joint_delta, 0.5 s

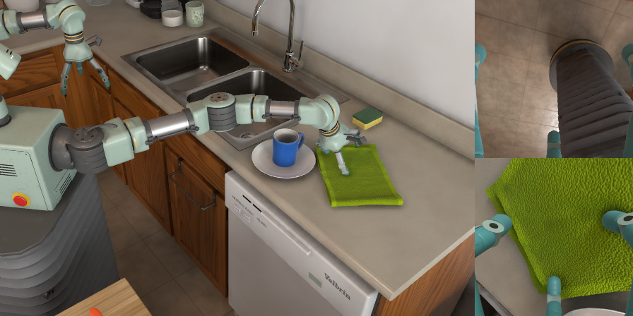R joints 94 53 81 43 90 89 -68, 324 -896 37, 35 -39 -85, -46 72 -51, 101, tips 0 -57 147, 55 31 146, -49 28 147. L joints 112 9 -91 82 -108 117 -56, 489 -13 130, 0 0 -100, 0 -100 0, 142, tips 0 82 147, 71 -41 147, -71 -41 147. Torso joints 285. Camera -858 -703 936, 78 9 -62, 12 -99 1

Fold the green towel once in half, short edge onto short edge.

R497500497483500492523521t500492500i512513498m493503500 L500499500499500500500500
